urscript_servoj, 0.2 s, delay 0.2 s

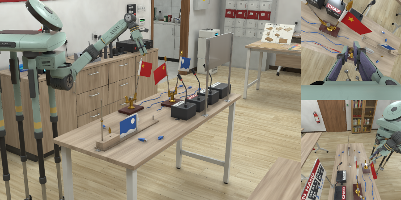R joints -75 107 52 71 69 104 -8, 711 269 1169, 41 -28 -87, -11 -96 26, 14. Torso joints 601. Base. Camera 969 -2186 1625, -8 95 -31, 100 9 1
servoj([-1.3148, 1.8618, 0.9029, 1.2400, 1.2034, 1.8147, -0.1391])
rq_move(226)
set_torso([0.601])
set_base([0.000, 0.000, 0.0000])

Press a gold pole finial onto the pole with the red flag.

servoj([-1.3231, 1.8567, 0.9075, 1.2320, 1.2102, 1.8183, -0.1194])
rq_move(239)
set_base([0.000, 0.000, -0.0001])
